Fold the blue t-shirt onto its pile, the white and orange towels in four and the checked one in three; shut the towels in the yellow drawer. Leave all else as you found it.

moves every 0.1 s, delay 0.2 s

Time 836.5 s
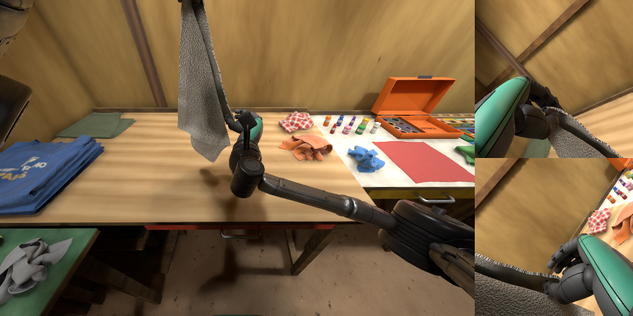C542 R497554353442500581581500558019t515530625i521564625m504564626r488565621l472567609e583575280 L482494349490585551517552416000t516452620i522441625m504442624r488446621l473444609e424518291 E500532

hold
hold
hold
hold
hold
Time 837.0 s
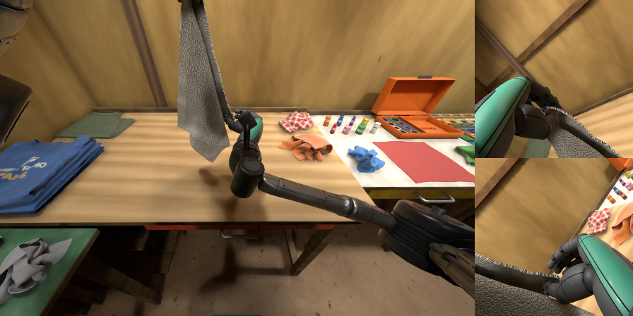C542 R497554353442500581581500558019t515530625i521564625m504564626r488565621l472567609e583575280 L482494349490585551517552416000t516452620i522441625m504442624r488446621l473444609e424518291 E500532

hold
hold
hold
hold
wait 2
R500501499t500495500i500505501m500505500r500505500l500505500
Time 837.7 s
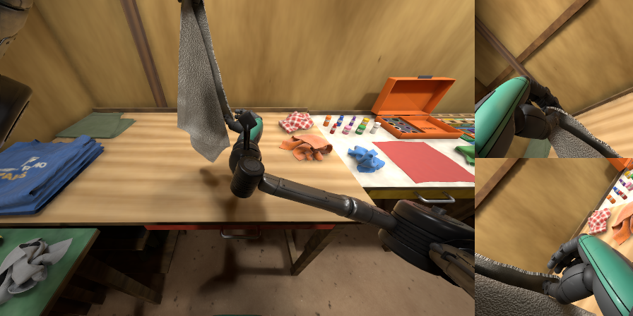C542 R497554353442500581581500558019t515530625i521564625m504564626r488565621l472567609e583575280 L482494349490585551517552416000t516452620i522441625m504442624r488446621l473444609e424518291 E500532

R499503498
R499506497500501500500t500495500
R499508496
R499509496500501500500
R499510495500501500500e499502499
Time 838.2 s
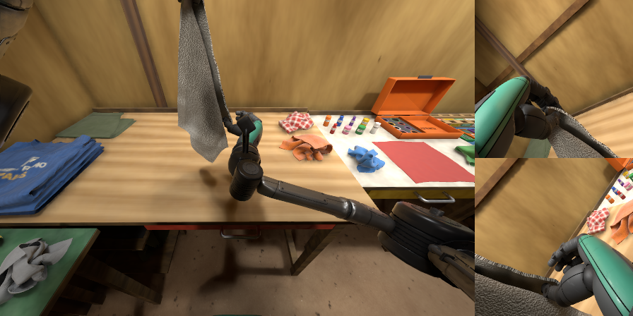C542 R496556352442500582582500558029t515525625i521569626m503569626r487570622l472571609e582575279 L482494349490585551517552416000t516452620i522441625m504442624r488446621l473444609e424518291 E500532

R499511494500502500500
R499509494
R499508493500501500500
R500507492500501500500
R501506491500501500500
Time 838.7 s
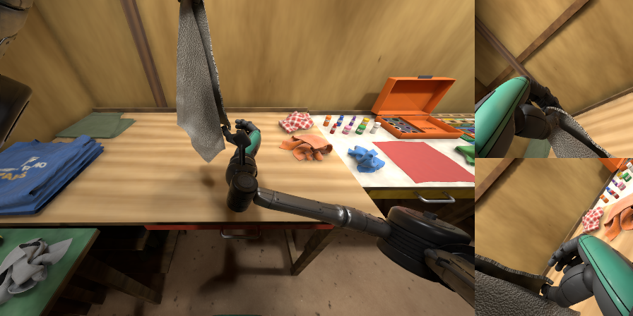C542 R496561349444500583583500556030t515524625i521569626m503569626r487570622l472572609e582578278 L482494349490585551517552416000t516452620i522441625m504442624r488446621l473444609e424518291 E500532

R501505491500501500500
R501504490
R502503489500501500500
R502502488
R502502488500501500500e502501498
